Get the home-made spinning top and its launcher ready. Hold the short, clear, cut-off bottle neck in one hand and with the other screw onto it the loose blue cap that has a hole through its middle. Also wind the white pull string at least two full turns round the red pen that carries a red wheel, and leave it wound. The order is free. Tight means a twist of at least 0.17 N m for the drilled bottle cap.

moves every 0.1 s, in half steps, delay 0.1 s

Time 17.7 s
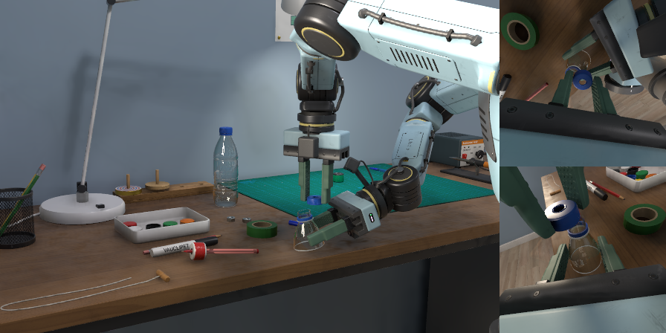C511 R527593531412537471469500595047e605534605 L531574533500600501589500455031e531493463

hold
hold
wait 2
L490510500
L483522501
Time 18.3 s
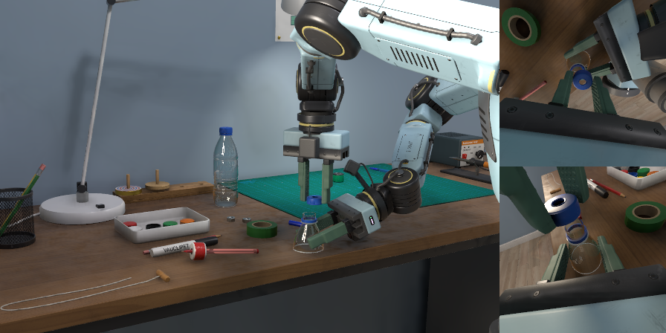C511 R528593531412537471469500595047e605534605 L530575533500600501590500456031e531493463

L486526501
L496522501
L500512500
L500508500
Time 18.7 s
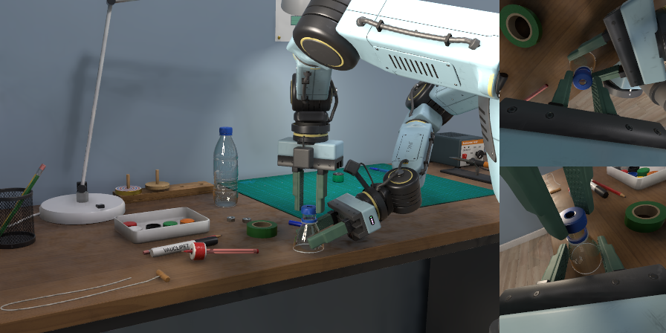C511 R528593531412537471469501595047e605534605 L529579533500600501590500456031e531496463

L499506498
L499506498
L500504497
L502504499
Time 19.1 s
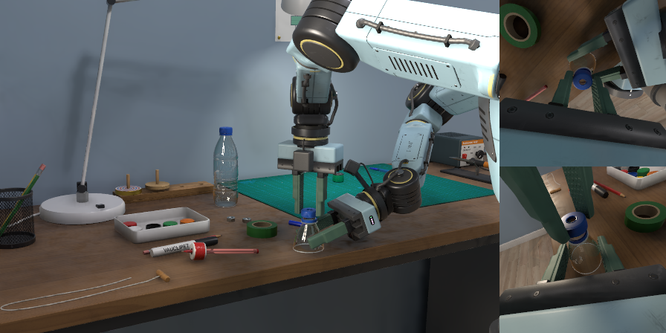C511 R528593531412537471469500595047e605534605 L529580532500600501590500455031e531497463

L503504500
hold
L501504502
L500504503
